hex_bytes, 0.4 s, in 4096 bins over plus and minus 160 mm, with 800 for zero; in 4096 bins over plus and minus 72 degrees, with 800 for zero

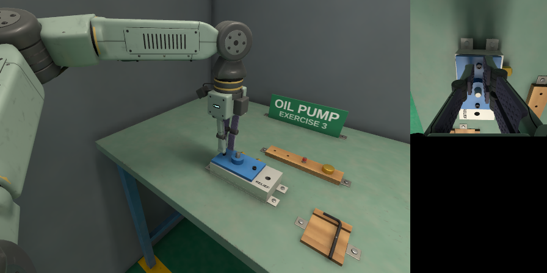R 50 293 440, 0 100 0, 62 0 78, 13. Camera 373, 0 52 85, 100 1 0

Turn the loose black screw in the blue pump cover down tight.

8088028A77FC7FE71BE58
